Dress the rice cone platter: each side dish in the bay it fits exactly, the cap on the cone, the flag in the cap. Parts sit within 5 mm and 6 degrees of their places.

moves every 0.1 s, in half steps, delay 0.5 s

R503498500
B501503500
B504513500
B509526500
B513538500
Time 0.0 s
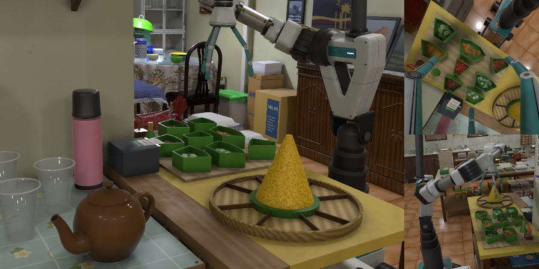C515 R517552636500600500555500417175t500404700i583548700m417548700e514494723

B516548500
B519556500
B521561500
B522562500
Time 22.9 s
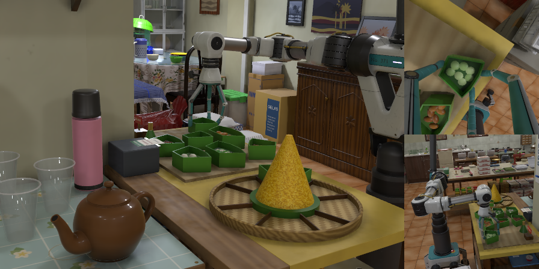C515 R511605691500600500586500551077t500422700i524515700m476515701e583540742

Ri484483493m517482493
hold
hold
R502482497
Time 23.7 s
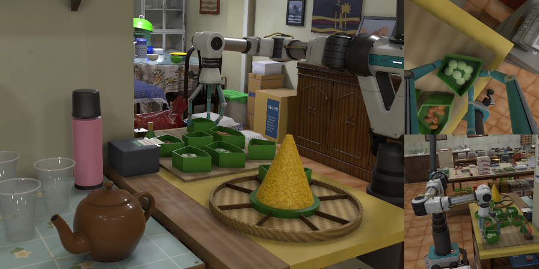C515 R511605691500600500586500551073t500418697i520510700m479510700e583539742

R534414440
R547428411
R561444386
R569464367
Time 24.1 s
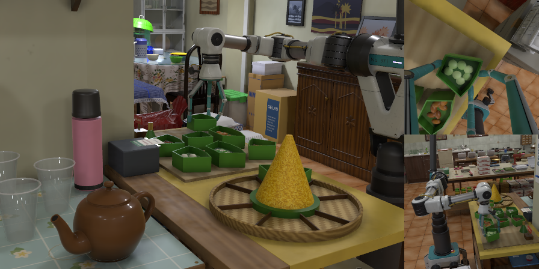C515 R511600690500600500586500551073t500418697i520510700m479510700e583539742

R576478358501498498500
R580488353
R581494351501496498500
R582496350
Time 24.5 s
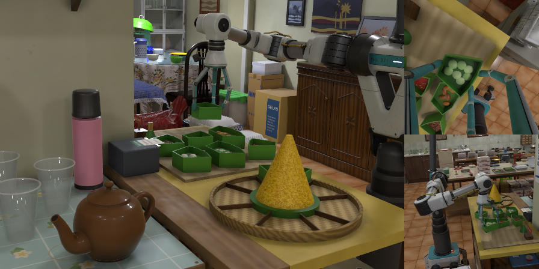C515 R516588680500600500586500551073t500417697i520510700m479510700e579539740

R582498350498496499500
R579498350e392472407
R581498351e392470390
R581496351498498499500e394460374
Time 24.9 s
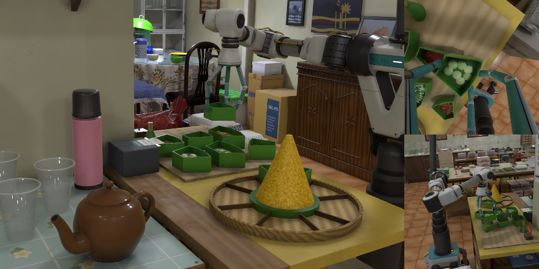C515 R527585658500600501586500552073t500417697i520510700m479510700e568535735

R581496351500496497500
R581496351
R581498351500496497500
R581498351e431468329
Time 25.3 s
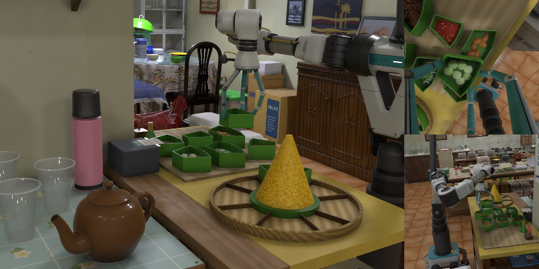C515 R539585635500600501585499553073t500417697i520510700m479510700e551531722

R581498351498496499500e447470321
R581496351e463470320
R582496350e477476318
R582498350498498499500e492478321
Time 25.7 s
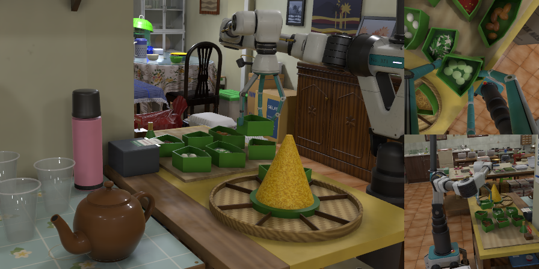C515 R551585611501600502584498555073t500417697i520510700m479510700e533524699

R581498351498498499500
R578502359
R572506367498498499500
R563514383
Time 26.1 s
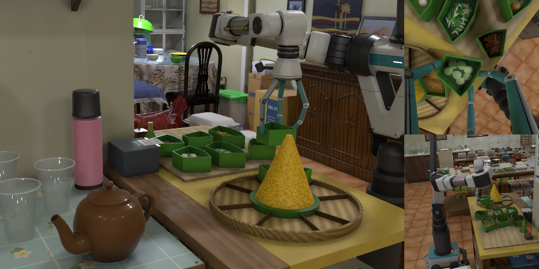C515 R565585585502600502583497556073t500417697i520510700m479510700e522518660

R556520400497498500500
R544526423
R534532443
R521530464
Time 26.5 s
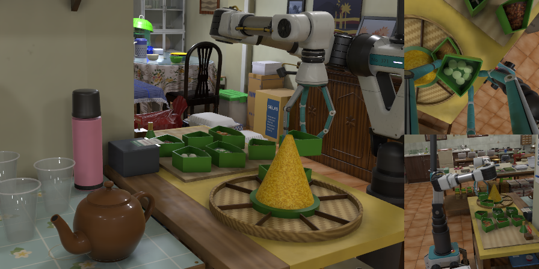C515 R576585565502600502582497557073t500417697i520510700m479510700e523515638

R512526479
hold
hold
hold
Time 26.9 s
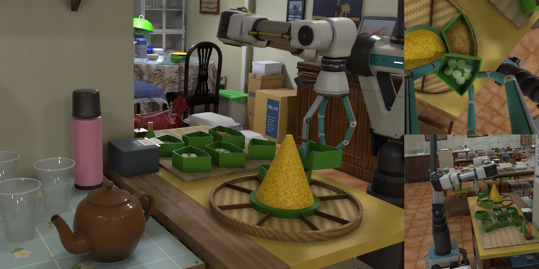C515 R584589549502600502582497558069t500417697i517509699m482509699e528516619

hold
hold
hold
R504498501
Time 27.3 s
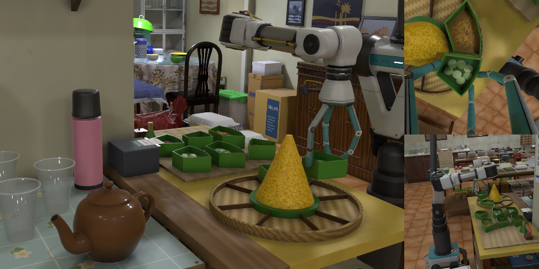C515 R586593546502600502582497558069t500417697i517508699m482509699e529518614

R504500501
hold
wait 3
R507506498502504501500
R510514497503508502500
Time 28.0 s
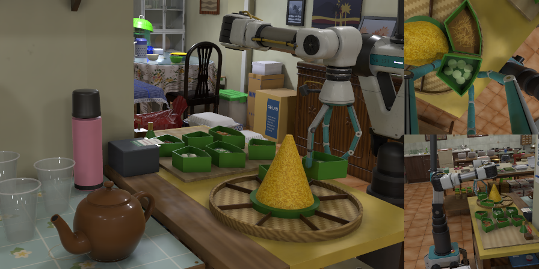C515 R586593546502600501582497558069t500417697i517508699m482509699e529518614

R511526495
R510532497
R506536499
R503536500
R503534500
R503530500
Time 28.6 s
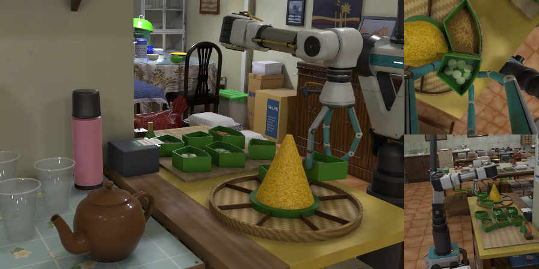C515 R586594546502600502582497557069t500417697i517508699m482509699e529519613

R503526500
R503520500
R503514500
R503510500
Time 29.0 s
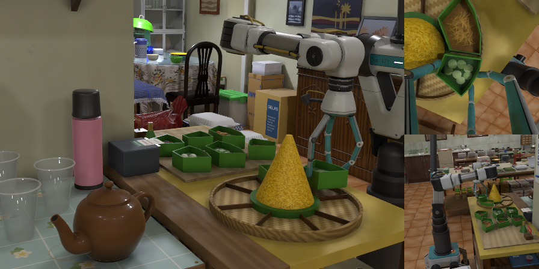C515 R587600545502600503584497555069t500417697i517508699m482509699e530521612

hold
hold
hold
Rt500491500i512507500m487507500
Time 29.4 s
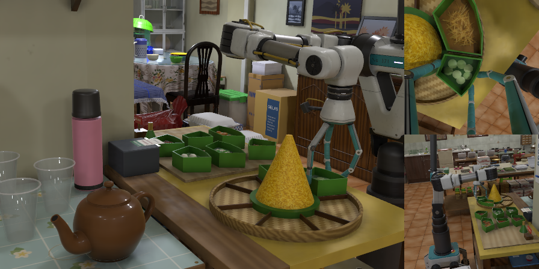C515 R587604545502600503584497555069t500417697i517508699m482509699e530524611

Rt500493501i513507500m487508500
Rt500494501i513508500m486508500
Rt500493500i512508500m490507500
Rt500496500i505504500m497502500
Rt500500501i501501500m501500500
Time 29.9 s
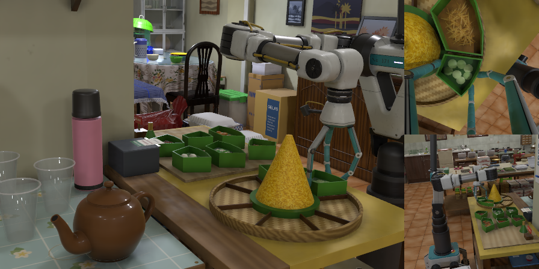C515 R587606545502600503584497555069t500416697i516508699m482509699e529525611

Rt500504502i498499501
Rt500505502
Rt500503501m501500500
Rt500501500i499500500
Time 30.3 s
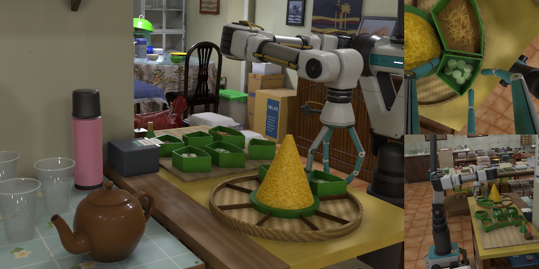C515 R587606545501600503584497555100t500406697i532518699m466518699e529525611

hold
hold
R503482500
R502464501
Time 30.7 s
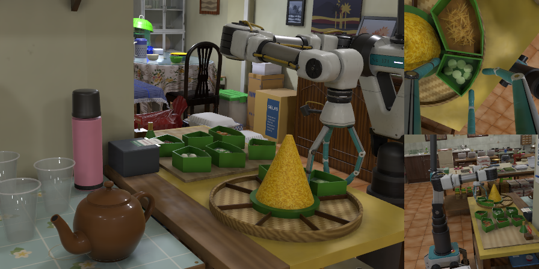C515 R587606545501600503584497555096t500410699i532518699m468518699e529525611

R494444508
R484434518e491464533
R465436539500502500500e481466560
R445446559e471472590
R420460586
R402472604500502500500
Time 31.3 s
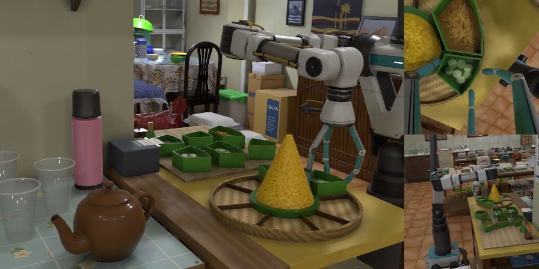C515 R587603545501600503584497555095t500411699i531518699m469518699e529523612

R390484618
R383490623499502502500
R382496625499504502500
R381498626
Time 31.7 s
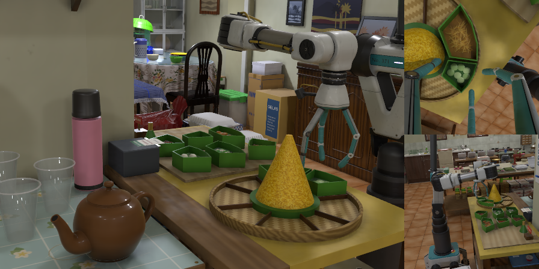C515 R581594551501600502584498554095t500411699i531518699m469518699e526518624

R383500623500504503500e517518678
R386502620
R396502610500502503500
R408504599500502503500
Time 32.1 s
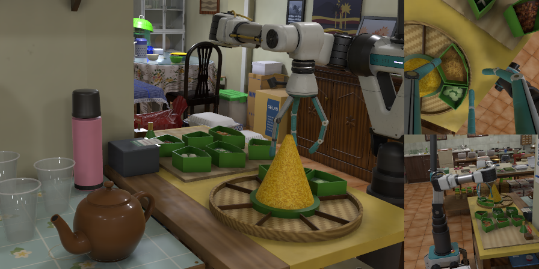C515 R565591567502600501584498554095t500411699i531518699m469518699e522519644

R423510582
R438514569500502503500
R456518547
R472518532
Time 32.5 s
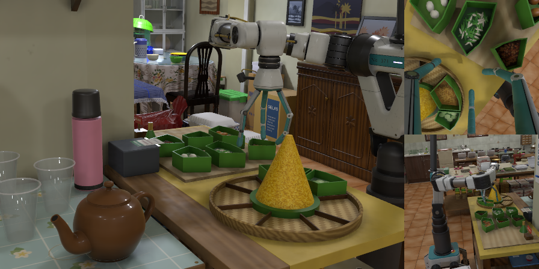C515 R546592587501600500585499552095t500411699i531518699m469518699e523522672

R485512517
hold
hold
hold
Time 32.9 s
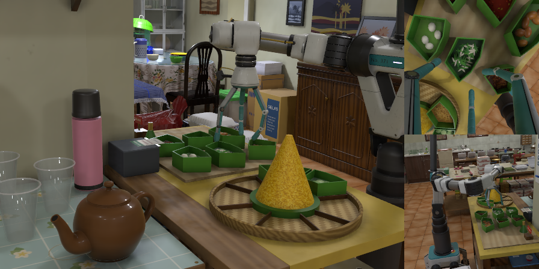C515 R532593601500600500586500551095t500411699i531518699m469518699e528526689

R503498500
hold
R503500500
R503510500
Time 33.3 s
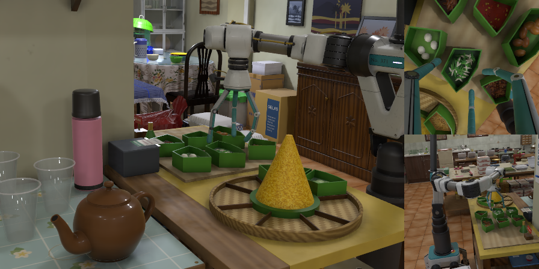C515 R528596605500600500586500551095t500411699i531518699m469518699e530527693

R501522498
R502536497498500499500
R502542497
R503540500e502512507
R503532500500500500500e502506504
R503520500
hold
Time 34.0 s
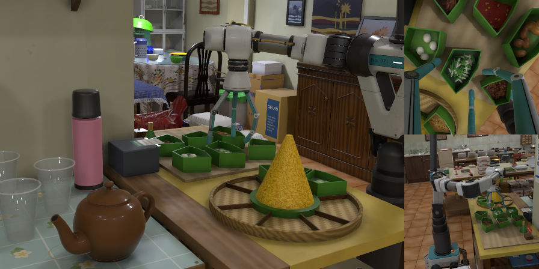C515 R528598605500600500586500551095t500411699i531518699m469518699e530528693

hold
hold
hold
R503498500
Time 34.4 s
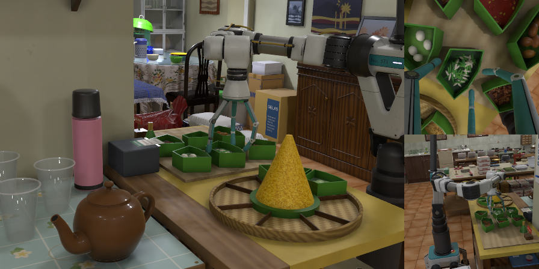C515 R528604605501600500586500551095t500411699i531518699m469518699e530530694

Rt500509500i490494500m510494500
Rt500510501i488493500m512493500
Rt500510500
Rt500512500m505497500
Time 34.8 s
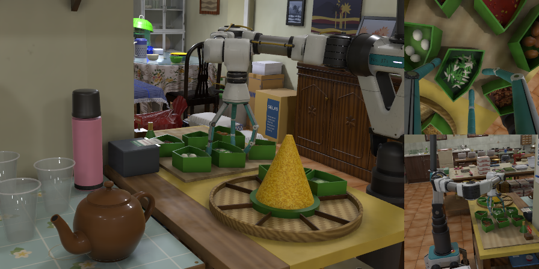C515 R528605605500600500586500551095t500411699i531518699m469518699e530530693

Rt500513500i495496499m506496500
Ri493494499m508494500
Ri492490498m510490499
Ri491487497m510488497
Ri490485496m510486495
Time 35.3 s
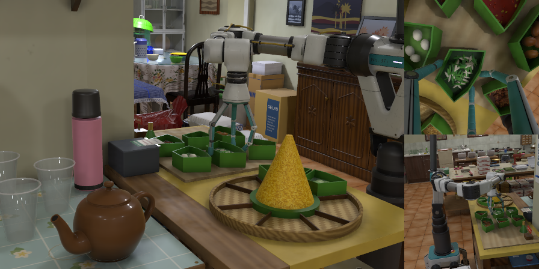C515 R528605605500600500586500551075t500419699i521513700m478513700e530530694

Ri490484495m507485495
hold
hold
hold
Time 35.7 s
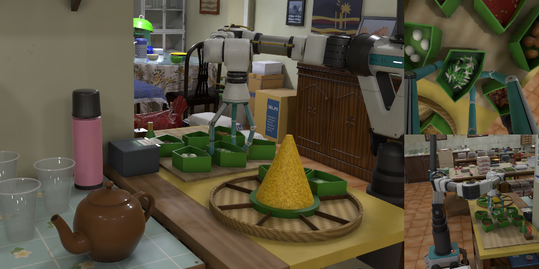C515 R528605605501600500586499551071t500421698i520514700m481513701e530530694

hold
hold
hold
R503494500
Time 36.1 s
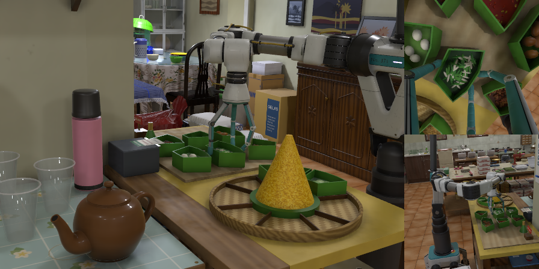C515 R528606605501600500586499551070t500417697i519509700m481509700e530530693

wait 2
R502480497
R502462497500498500500
R501438488500494500500
R500420480500488500500
R493414458500474500500
R490418436500456500500
R484434409500432500500e470468412
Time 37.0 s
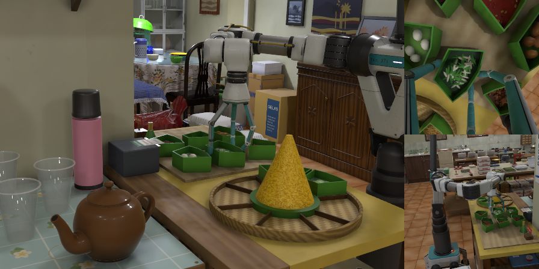C515 R528604605501600500586499551070t500417697i519509700m481509700e530529693

R482450393500412500500
R480466384502398501500
R482478385499390502500
R481488390499386502500
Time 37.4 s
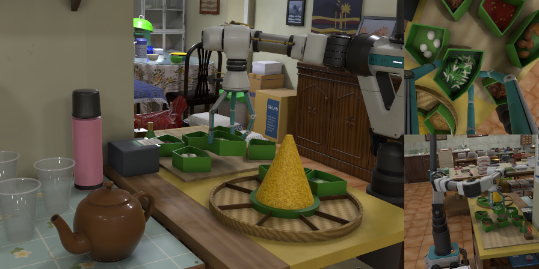C515 R528595602501600500583499556070t500417697i519509700m481509700e529527691

R483494394499384502500
R482496395499384502500e491498400
R484498397499384502500
R481496397499386502500
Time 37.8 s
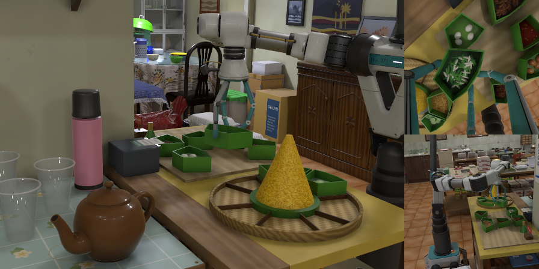C515 R524586587501600501553499585070t500417697i519509700m481509700e524522675

R482496395499386502500
R481498390499386502500
R481502387499386502500
R481510387499394502500
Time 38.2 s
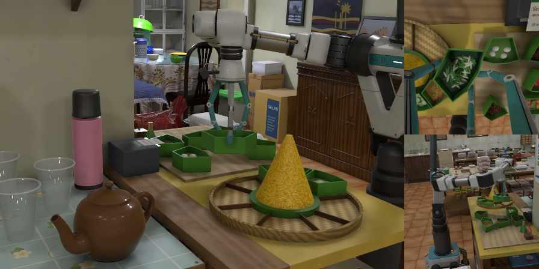C515 R521585570501600502494498600070t500417697i519509700m481508700e521522657

R482516393499404502500
R485524408499424502500
R488528425499444502500
R494530451499466502500
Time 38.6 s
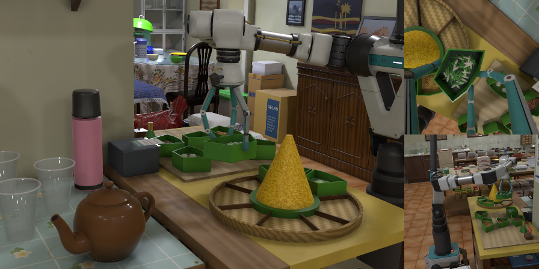C515 R518585554500600502437498577070t500417697i519509700m481508700e522521640

R497528470499482502500
R499520487499492502500
hold
hold
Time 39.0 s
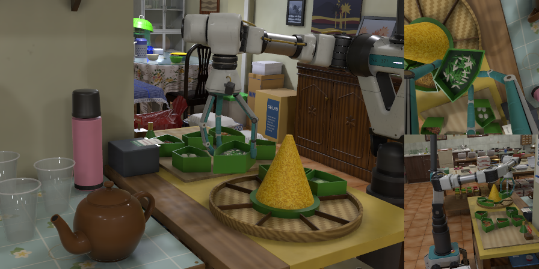C515 R514588536499600502406498534070t500417697i519509700m481508700e525523623

hold
hold
R504504501499500502500
R506512502
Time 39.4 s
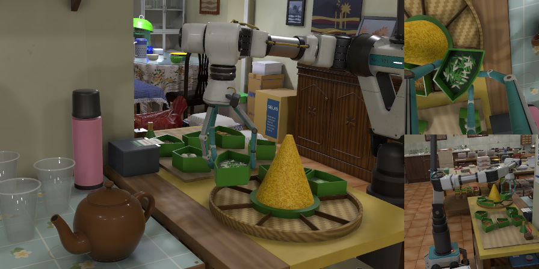C515 R513593530498600502402498519070t500417697i519509700m481508700e527525617

R506524502
R504532501499500502500
R504536501
R503536500
R503532500
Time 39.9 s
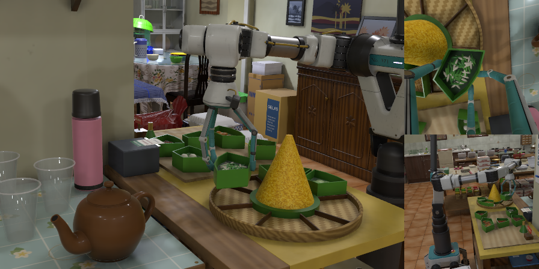C515 R513593530498600501402497519070t500417697i519509700m481508700e527526617

R503528500
R503524500
R503520500
R503514500
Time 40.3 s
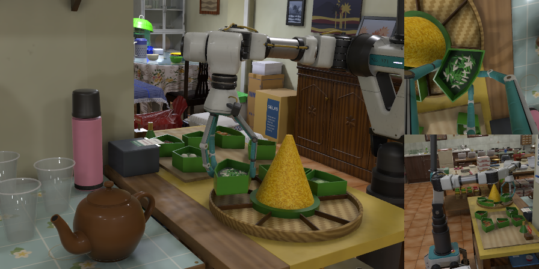C515 R513598530497600501402497519070t500417697i519509700m481508700e526528618

R503508500
hold
hold
hold
